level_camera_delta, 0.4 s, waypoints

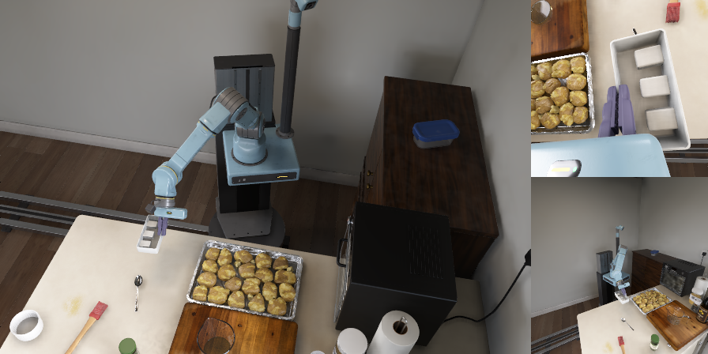R -310 1320 959, -8 69 -72, -99 1 12, 2. Base. Camera 1497, 3 73 68, 100 -4 0

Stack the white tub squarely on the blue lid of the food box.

R622417489500482500498 B500500500
